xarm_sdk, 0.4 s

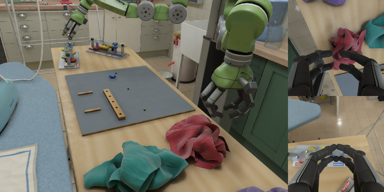R 667 -419 122, 58 -6 -82, -11 -99 0, 0, tips 18 -5 146, 18 8 146, -18 15 147, -18 -15 147. L 378 534 125, 0 0 -100, 95 -32 0, 17, tips 18 16 131, 18 -16 131, -18 -16 130, -18 16 130. Base. Camera 787 893 454, -37 -79 -49, -91 40 4
right.set_servo_cartesian([667.0, -418.7, 122.1, -179.8, -35.3, -6.3])
right.set_gripper_position(0)
right.move_thumb(18.4, -4.5, 146.3)
right.move_index(18.4, 8.5, 146.3)
right.move_middle(-18.4, 14.7, 146.7)
right.move_ring(-18.4, -14.7, 146.8)
left.set_servo_cartesian([378.2, 534.1, 124.8, 179.9, -0.2, 71.4])
left.set_gripper_position(112)
left.move_thumb(18.4, 16.1, 130.8)
left.move_index(18.4, -16.5, 130.8)
left.move_middle(-18.4, -16.2, 130.1)
left.move_ring(-18.4, 16.2, 130.3)
base.move(0.0, 0.0, 0.0)

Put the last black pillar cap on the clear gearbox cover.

right.set_servo_cartesian([676.5, -450.3, 108.0, -180.2, -35.4, -8.9])
right.set_gripper_position(3)
right.move_thumb(18.4, -1.7, 145.0)
right.move_index(18.4, 5.3, 145.2)
right.move_middle(-18.4, 8.8, 144.8)
right.move_ring(-18.4, -8.8, 144.8)
left.set_servo_cartesian([378.1, 534.3, 124.7, 179.9, -0.2, 71.4])
left.set_gripper_position(113)
left.move_thumb(18.4, 16.1, 130.9)
left.move_index(18.4, -16.4, 130.9)
left.move_middle(-18.4, -16.3, 130.0)
left.move_ring(-18.4, 16.0, 130.2)
base.move(0.1, 0.0, 0.0)
